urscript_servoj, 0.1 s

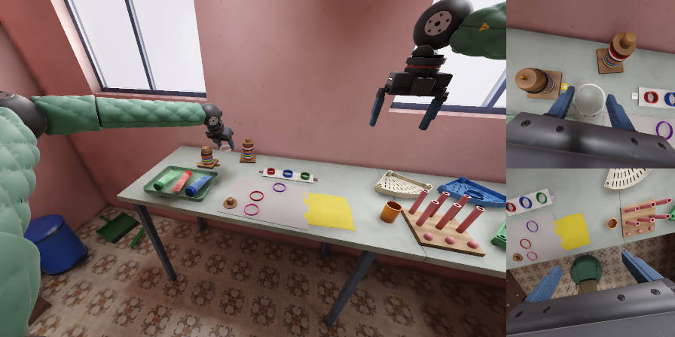R joints 121 49 -99 106 -67 98 -123, 711 -235 374, 0 0 -100, 0 -100 0, 110. L joints 110 54 -115 99 80 -56 -137, 908 355 144, 49 -6 -87, -11 -99 1, 59. Torso joints 563. Base. Camera 149 23 542, 81 21 -55, 25 -97 0
servoj([2.1085, 0.8601, -1.7308, 1.8495, -1.1735, 1.7128, -2.1514]) # right
rq_move(0) # right
servoj([1.9171, 0.9465, -2.0077, 1.7205, 1.3976, -0.9704, -2.3960]) # left
rq_move(118) # left
set_torso([0.563])
set_base([0.000, 0.000, 0.0000])

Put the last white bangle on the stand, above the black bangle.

servoj([1.9114, 0.9919, -2.0103, 1.6349, 1.4401, -0.9647, -2.5078]) # left
rq_move(124) # left
